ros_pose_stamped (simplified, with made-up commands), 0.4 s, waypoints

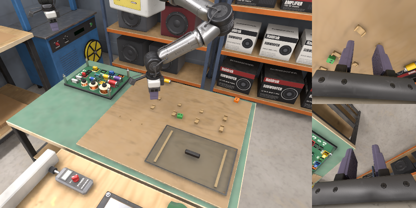R 360 -360 228, 0 1 -100, -38 -93 -1, 32. L 379 411 91, 0 0 -100, -73 -69 0, 38. Base. Camera 1029 918 744, -60 -46 -66, -60 80 0
right_pose: {position: {x: 0.3601, y: -0.3603, z: 0.2284}, orientation: {x: -0.982, y: 0.191, z: -0.002, w: 0.003}}
right_gripper: {position: 0.0318}
left_pose: {position: {x: 0.3793, y: 0.4112, z: 0.0906}, orientation: {x: -0.919, y: 0.395, z: 0.001, w: 0.000}}
left_gripper: {position: 0.0378}
base: {forward: 0.0000, left: 0.0000, turn_left: 0.000}

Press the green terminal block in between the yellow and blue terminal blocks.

right_pose: {position: {x: 0.3600, y: -0.3603, z: 0.2283}, orientation: {x: -0.982, y: 0.191, z: -0.002, w: 0.003}}
left_pose: {position: {x: 0.3655, y: 0.5578, z: 0.0662}, orientation: {x: -0.827, y: 0.562, z: 0.002, w: 0.004}}
base: {forward: 0.0000, left: 0.0001, turn_left: 0.000}
